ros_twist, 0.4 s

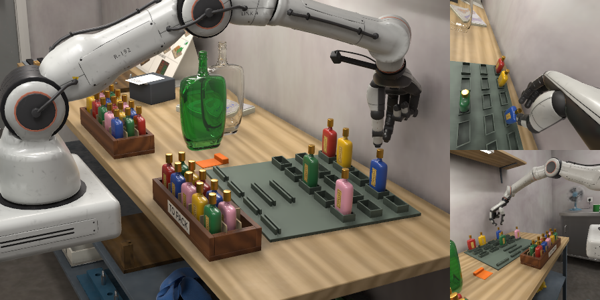R 857 -9 160, -2 0 -100, 75 66 -1, 25, tips 21 44 177, 34 90 178, 9 90 178, -14 57 94, -30 56 85. Base. Camera -211 -1328 742, 42 84 -35, 89 -45 0

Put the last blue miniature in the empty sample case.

twist: {linear: {x: 0.010, y: 0.003, z: -0.003}, angular: {x: 0.00, y: 0.00, z: 0.00}}
gripper: {position: 0.025}
thumb: {thumb_x: 0.000, thumb_y: 0.000, thumb_z: 0.000}
index: {index_x: 0.000, index_y: 0.000, index_z: 0.000}
middle: {middle_x: 0.000, middle_y: 0.000, middle_z: 0.000}
ring: {ring_x: 0.000, ring_y: 0.000, ring_z: 0.000}
little: {little_x: 0.000, little_y: 0.000, little_z: 0.000}
cmd_vel: {linear: {x: 0.000, y: 0.000}, angular: {z: 0.000}}
